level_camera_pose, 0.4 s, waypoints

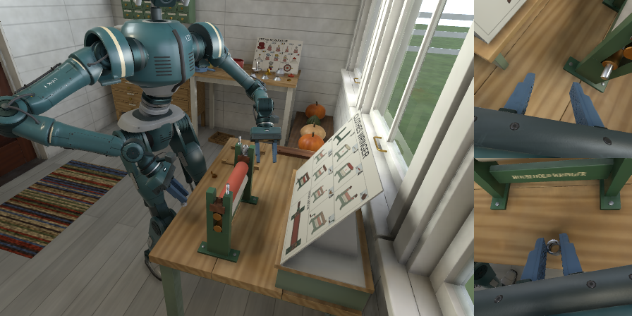R -147 557 682, 64 77 -2, -3 0 -100, 20. L 133 525 871, 5 77 -64, -100 1 -8, 51. Base. Camera 1360, 2 51 86, 100 -4 0
R463639420564577498497500400020 L533631468505577436400501492051 B500500500

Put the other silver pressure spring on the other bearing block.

R475603407564577492487500401000
